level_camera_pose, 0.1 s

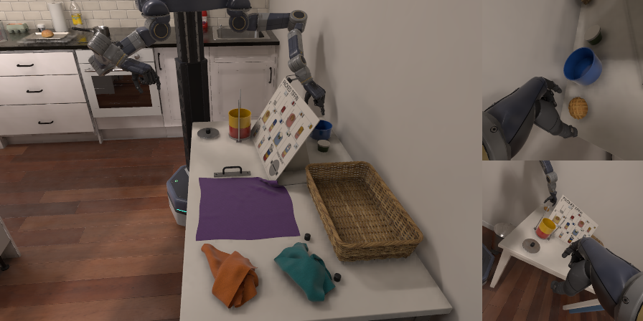R -371 504 1285, 21 98 1, 98 -21 0, 38, tips 15 10 124, 15 84 126, 6 44 74, -10 40 66, -21 39 59. L 360 687 1483, 13 98 12, -70 0 71, 59, tips 15 3 124, 15 -97 125, 6 -44 74, -10 -40 66, -22 -39 60. Base. Camera 1604, 0 55 83, 100 0 0
R407626571521598501598479500038t500500500i500500500m500500500r500500500l500500500 L590672621513598512430500571059t500500500i500500500m500500500r500500500l500500500 B500500500

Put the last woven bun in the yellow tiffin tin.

Rr500500499 L590673621513598512430500571058t500499500i500502500l501500499
